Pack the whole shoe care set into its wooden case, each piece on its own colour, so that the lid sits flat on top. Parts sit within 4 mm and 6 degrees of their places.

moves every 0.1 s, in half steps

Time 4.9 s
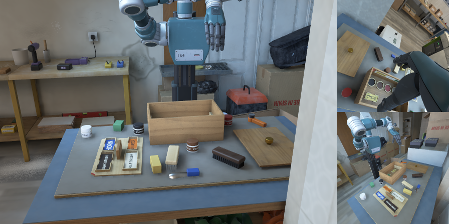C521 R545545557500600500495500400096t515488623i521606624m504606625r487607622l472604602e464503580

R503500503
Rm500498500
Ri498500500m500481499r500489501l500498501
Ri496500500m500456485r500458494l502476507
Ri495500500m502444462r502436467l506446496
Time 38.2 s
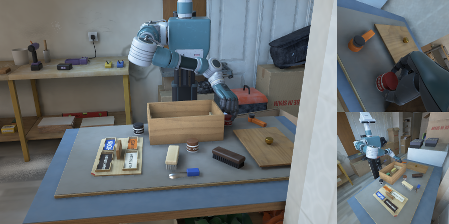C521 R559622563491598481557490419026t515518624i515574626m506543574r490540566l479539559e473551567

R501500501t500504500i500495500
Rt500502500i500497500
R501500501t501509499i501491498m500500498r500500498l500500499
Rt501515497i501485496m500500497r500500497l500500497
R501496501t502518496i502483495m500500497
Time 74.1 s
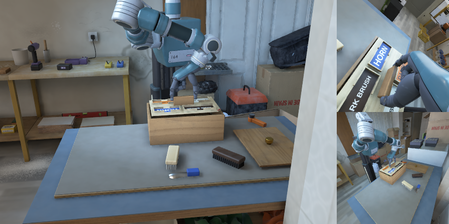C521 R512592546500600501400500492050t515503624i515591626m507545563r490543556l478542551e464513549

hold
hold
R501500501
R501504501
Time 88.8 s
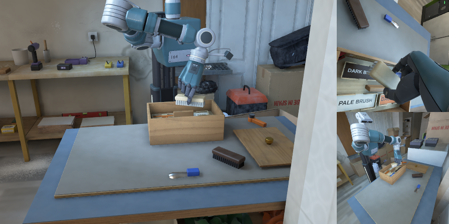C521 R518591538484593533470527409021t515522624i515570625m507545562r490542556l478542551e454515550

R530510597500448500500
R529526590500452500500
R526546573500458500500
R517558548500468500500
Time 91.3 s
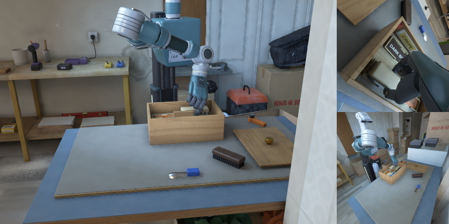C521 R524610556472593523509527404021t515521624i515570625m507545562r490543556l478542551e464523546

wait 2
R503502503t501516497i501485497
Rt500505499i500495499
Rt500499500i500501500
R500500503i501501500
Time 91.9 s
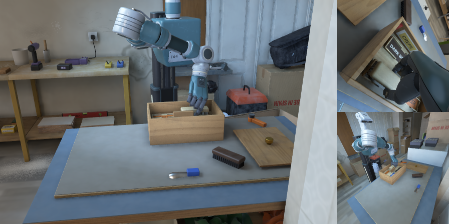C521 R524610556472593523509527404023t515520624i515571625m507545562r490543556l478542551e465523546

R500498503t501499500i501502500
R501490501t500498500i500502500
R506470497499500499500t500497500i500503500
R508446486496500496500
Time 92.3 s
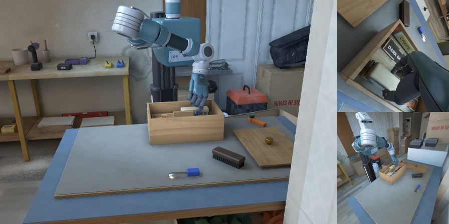C521 R525606555472593523509526404027t515517624i515574625m507545562r490543556l478542551e464521546

R504432453493502493500t500499500m500500501r500499501l500500501
R498434419491504492500t500501500i500501500m500499505r500498503l500498504
R490456394490504490500t500501500i500501500m500498507r500497504l500499503
R482478381486502489500m500499508r500499506l501498505
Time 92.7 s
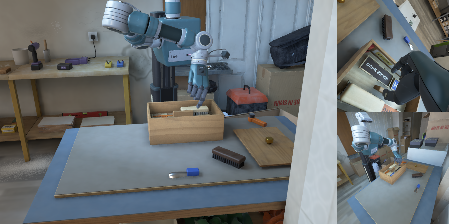C521 R524595537479596517509519402027t515517624i515575625m507543568r490541559l478540554e454517549

R477494376484502487500m500500506r500499504l500500503e449516506
R475500377484502487500m499500505l500500503e458516506
R477506378484502487500r500500502l500500502
R477512378484502487500r500500502
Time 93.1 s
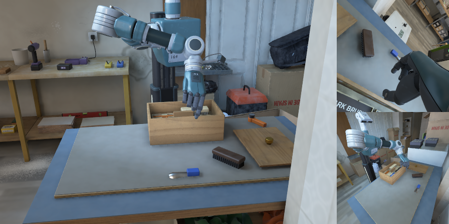C521 R519596510488599508508509401027t515518624i515576625m506543574r490540563l478540558e446521549

R477524378484502487500m500500501r500500502
R477536381486502486500r500500502l501500501
R477550387487500487500
R478560394486500489500
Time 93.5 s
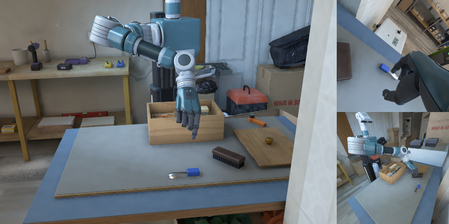C521 R514604485497600499508499400027t515518624i515576625m506543574r490540565l479540559e443529548

R483568407489500492500l500499501
R487570422e532546484
R491562441497500497500
R496548459
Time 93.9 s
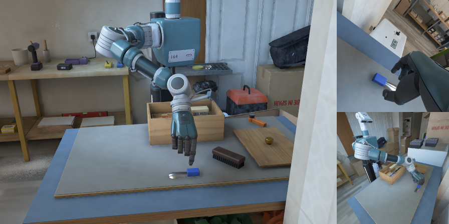C521 R511617469500600496508496400027t515518624i515576625m506543574r490540566l479539560e448538545

R500528483
hold
R501500504
hold
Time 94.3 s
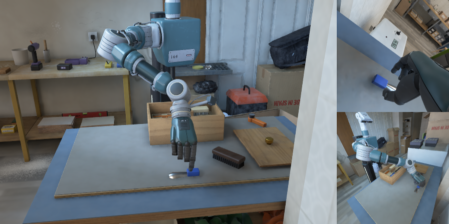C521 R511620468500600495508495400027t515518624i515576625m506543574r490540566l479539560e450541545

hold
hold
R503510503t500505500i500495500
R503522503
R501526504499500501500t500505500i500495500
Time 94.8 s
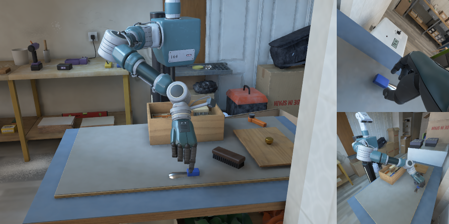C521 R511622467500600495508495400022t515521624i515573626m506543574r490540566l479539560e451542544

R501522504t500504500i500495500
R501514504t500504500i500495500
R500508503t500504500i500495500
Rt500504500i500495500
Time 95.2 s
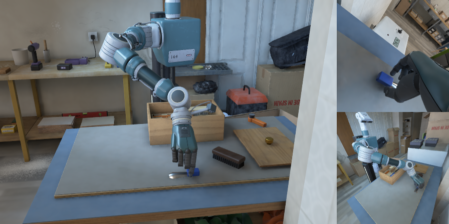C521 R511626468499600495508495400015t515525624i516567626m506543574r490540566l479539560e451544544

R500500503t500504500i500495500
Rt500505500i500494500
Rt500505500i500494500
Rt500502499i500497499
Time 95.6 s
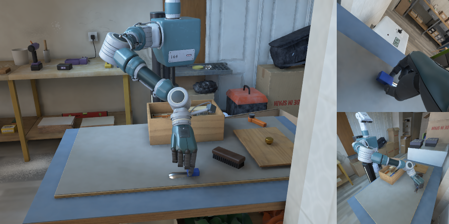C521 R511626468500600495508495400009t515529625i515563626m506543574r490540566l479539560e451544544

Rt500507498i501492497m500500498r500500499l500500499
Rt501513496i502487495m500500497r500500497l501500497
Rt501515495i502486495
Rt501516496m500500497r500500497
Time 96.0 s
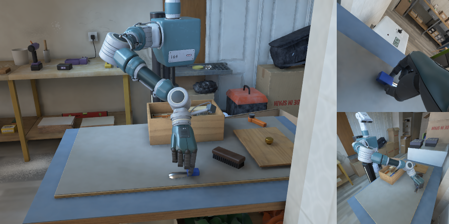C521 R511626468499600495508495400008t515529624i516561625m506543572r490540563l479539557e451544544

Rt501515496m500500497r500500497l501500497
Rm500500497
Rm500500497r500500497
Rm500500497r500500497l500500498
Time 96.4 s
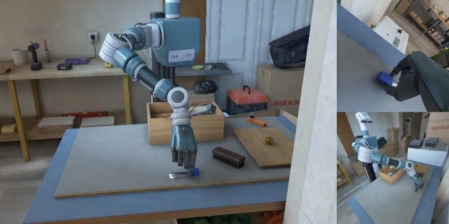C521 R511626468499600495508495400008t515529624i515561625m506544568r491540560l480539554e451544544

hold
Rm500500497r499501498l500501498
hold
R497484506m500500497r499501499
R493462513m500501498r500501499l500501499
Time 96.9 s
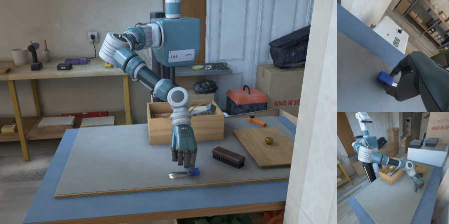C521 R511625468499600495508495400008t515529624i515561625m506544565r490541558l479540552e451543544

R487434524
R483412540
R479402555m500501499r500501499l500501499
R479404572500500497500
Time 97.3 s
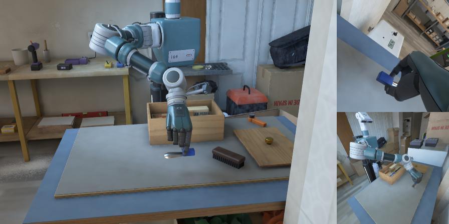C521 R507609475500600494508494400009t515529624i515561625m506545563r490541557l478541551e441534548

R479416586501498496500e434454536
R482428598
R485444609503498497500
R488460617503498497500
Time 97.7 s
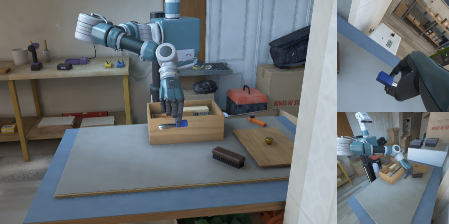C521 R503594494503600494508494401009t515529624i515561625m506546563r490542556l478542551e426527556

R486472622503498497500
R488480623503498497500
R489492622503498497500e455502534
R492512619503498497500
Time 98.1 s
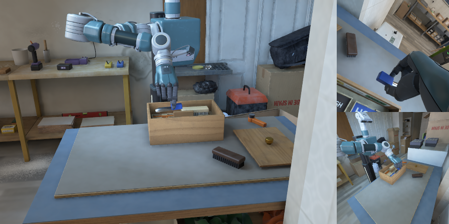C521 R500589519506600495510495401009t515529624i515561625m506546563r490542556l478542551e415527563

R493540598
R496570564
R499580533501498499500
R501570516501498499500
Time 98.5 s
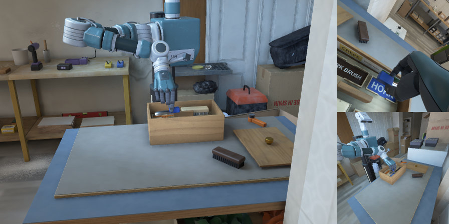C521 R499601533507600496510495401009t515529624i515561625m506546563r490542556l478542551e413532564

R501544507
R501518504
hold
hold
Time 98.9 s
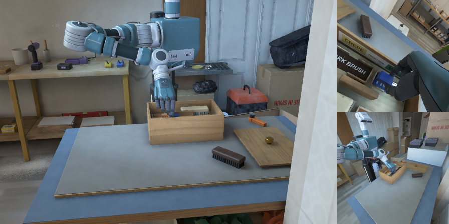C521 R499607533507600496511495401009t515529624i515561625m506546563r490542556l478542551e414535563

hold
R501502501501500499500
R500506500501502496500
R500510500
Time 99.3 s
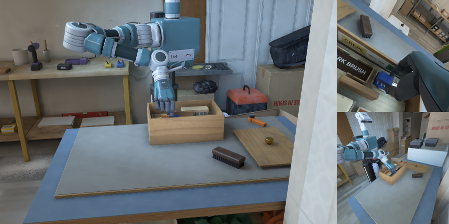C521 R499608533509600497510496401009t515529624i515561625m506546563r490542556l478542551e413535563

R501510501499500501500e503498497
R501510501499500507500
R503508503497500511500
R503510503499500513500
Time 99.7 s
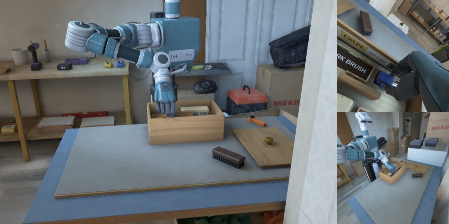C521 R499610533504600496510495401009t515529624i515561625m506546563r490542556l478542551e416535561

R503510503499500510500
R501510501500500506500
R500498503500500500500
R500498503500500500500
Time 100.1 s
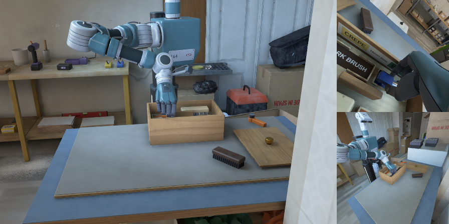C521 R499611533501600496510496401009t515530624i515561625m506546563r490542556l478542551e418534559

hold
hold
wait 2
Rt502513496i502488496r500501500
Rt501506499i501495499
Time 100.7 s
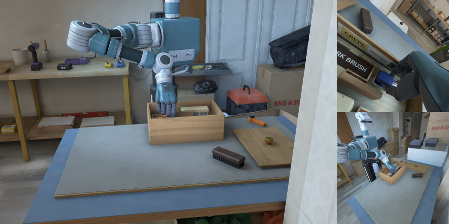C521 R499611533500600496511496401009t515530624i515561625m506546563r490542556l478542551e418534559

Rt500499500i500501500r500499500
Rr500499500
Rt500498500i500501500
R501492504499502501500t500498500i500502500
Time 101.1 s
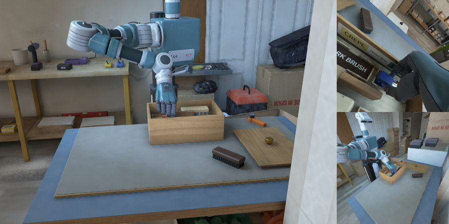C521 R499611533500600496511496401012t515528624i515563625m506546563r490542556l478542551e418534559

R506472508499506501500t500497500i500503500
R516448510496512501500m500500501
R534430500492522500500t500499500i500503500m500501503r500498503l500499501
R555426481489530500500m500498507r500499506l501498505
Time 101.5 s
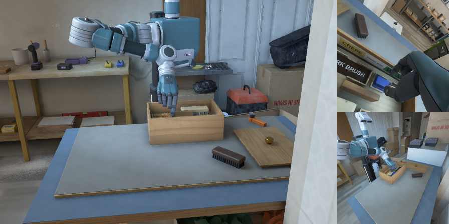C521 R502602533500600492502492400016t515525624i515566625m506546563r490541557l478541551e423530557

R572450453487536501500m500499505r500499505l500498504e610462451
R582480432486538503500m500498507e628480450
R583500422484540504500r500500502l500499505e638496457
R583506422483542506500m500499504r500500502e638510465
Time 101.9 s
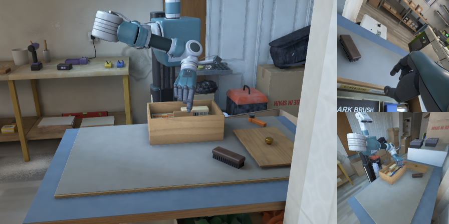C521 R518595520494598484475483405015t515525624i516568626m506543571r490540562l478539556e449525547

R580510422484542507500m500500502
R580520422484542507500m500500502r500500502
R576534420484542507500r500500502
R570546423486540509500
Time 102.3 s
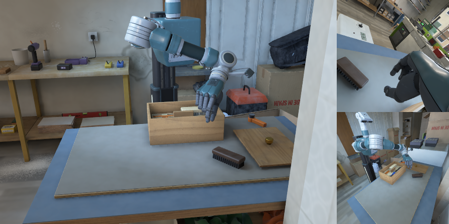C521 R534600503483596477449471419015t515525624i516568626m506543574r490540564l478539559e478531544

R560556430487534507500r500500502
R549560439490528507500
R535554450493520504500
R524544465494514503500
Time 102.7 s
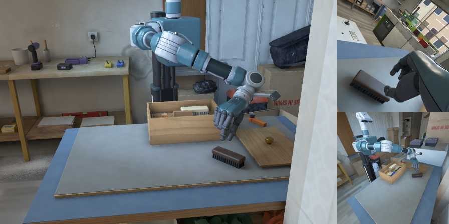C521 R544611490473593476434464434015t515525624i516568626m506543574r490540566l478539559e503546550

R510524482e537544520
R501508496
hold
hold
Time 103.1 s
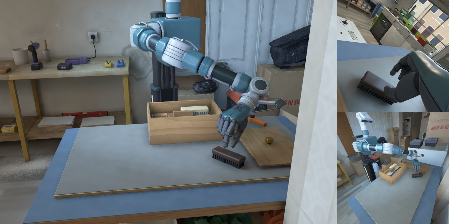C521 R546614487472593475433462436015t515525624i516568626m506543574r490540566l478539559e507551552

hold
hold
R500506503499500499500t500495500i499506500
R500516503500500497500t500489500i499511500e497518503
R500526503e499536504
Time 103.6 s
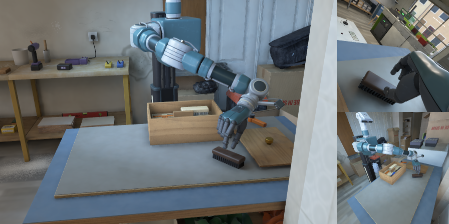C521 R546616487473593475433463436022t515521624i515573626m506543574r490540566l478539559e506552552

R499534501e500542508
R497536503499500499500e501540507
R500534503e501538510
R500522503e506528508
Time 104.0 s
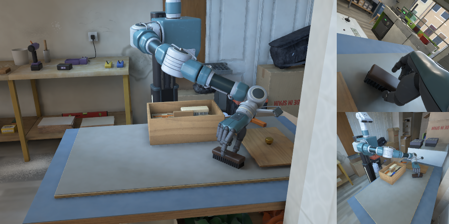C521 R545623487474593475432464436031t515515624i515579626m506543574r490540566l478539559e506560553

hold
hold
Rt500503500i500497500
Rt500505500i500495500
Rt500505500i500494500
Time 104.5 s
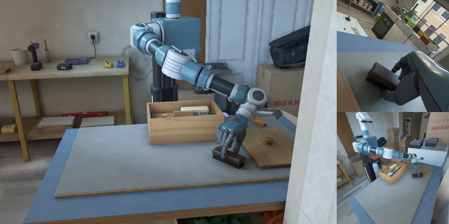C521 R545624487474593475432464436027t515518624i515576626m506543574r490540566l478539559e506561554

Rt500505500i500494500
Rt500504500i500494500
Rt500504500i500499500
Rt500506499i501492498m500500499r500500499
Rt501513497i502485496m500500497r500500497l501501498
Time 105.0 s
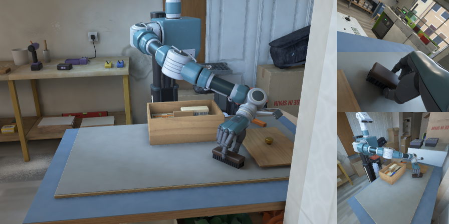C521 R545624487474593475432463436023t515521625i515573626m506543574r490540566l478539559e506561554

Rt502519495i503478494
Rt502519495i503481495m500500497r500500497l501501497
Rt502520495i503481495m500500497r500500497
Rm500500497l500500498
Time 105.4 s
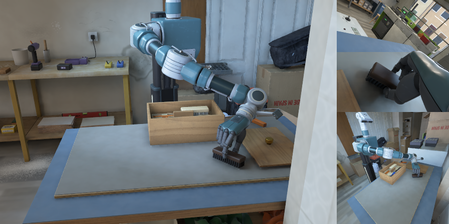C521 R545624487474593475432463436020t515522624i516570625m507543570r491540563l479540557e506561554

Rm500500497r500500497l500500498
Rm500500497l500500498
Rm500500497r499500497l500501498
R499494504
R494474511500494500500m500500497r500501497l500501498
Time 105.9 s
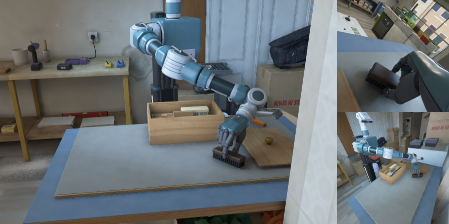C521 R545624487473593475432463436020t515522624i516570625m507543566r490540559l479541554e506561553

R489448517500486500500
R482420527501478499500
R476404541503470500500m500501499r499501499l500501498
R473400555503462500500
